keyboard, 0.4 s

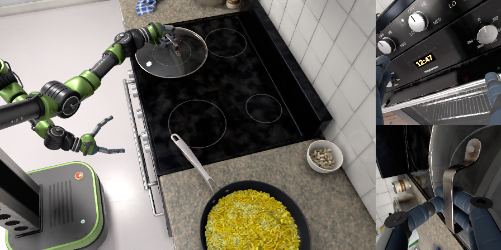R -53 919 1056, 68 57 46, -47 82 -33, 0, tips 0 3 140, 12 4 145, -12 4 145. L -300 1129 691, 88 8 46, 33 61 -72, 126, tips 0 75 145, 12 -73 147, -12 -74 146. Camera 1901, 0 84 55, 100 -1 0

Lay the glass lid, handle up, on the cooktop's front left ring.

R> z33 thumb 0 -41 13 index 0 35 9 middle 0 35 9
